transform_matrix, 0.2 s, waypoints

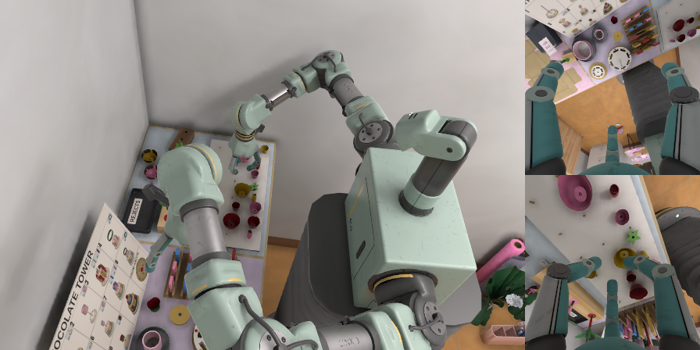R 362 -441 124, 0 0 -100, -44 90 0, 38, tips 0 -27 147, 23 13 147, -24 13 146. L 446 99 520, 0 0 -100, 0 -100 0, 142, tips 0 82 147, 71 -41 147, -71 -41 147. Base. Camera 381 515 1291, -6 -62 -78, -99 -4 11
right matrix: -0.898 -0.439 0.004 0.362 -0.439 0.898 -0.003 -0.441 -0.003 -0.004 -1.000 0.124; gripper: 0.038; thumb: 0.000 -0.027 0.147; index: 0.023 0.013 0.147; middle: -0.024 0.013 0.146
left matrix: 1.000 0.003 -0.003 0.446 0.003 -1.000 0.000 0.099 -0.003 0.000 -1.000 0.520; gripper: 0.142; thumb: 0.000 0.082 0.147; index: 0.071 -0.041 0.147; middle: -0.071 -0.041 0.147
base: 0.000 0.000 0.000

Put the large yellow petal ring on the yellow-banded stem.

right matrix: -0.843 -0.537 0.004 0.323 -0.537 0.843 -0.001 -0.434 -0.003 -0.003 -1.000 0.096; gripper: 0.037; index: 0.022 0.013 0.147
left matrix: 1.000 0.003 -0.003 0.446 0.003 -1.000 0.001 0.099 -0.003 -0.001 -1.000 0.519
